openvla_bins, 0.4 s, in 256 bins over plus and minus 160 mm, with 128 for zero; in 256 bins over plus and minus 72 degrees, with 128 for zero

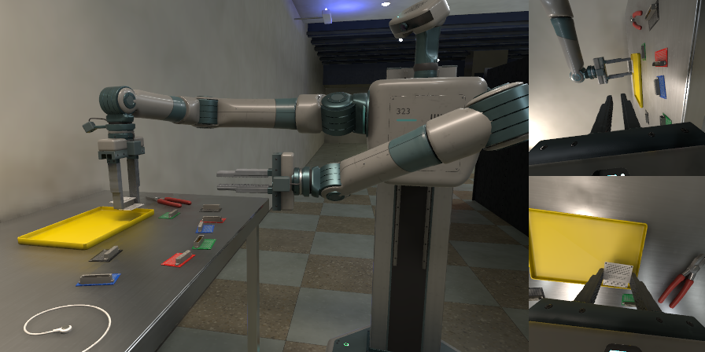R -360 66 961, 2 99 17, 25 -17 95, 59. L -97 10 857, -99 -1 12, 1 99 16, 19. Camera 274, 0 -99 -17

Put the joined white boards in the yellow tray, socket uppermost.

128 132 129 128 127 128 99 128 128 128 128 128 128 39
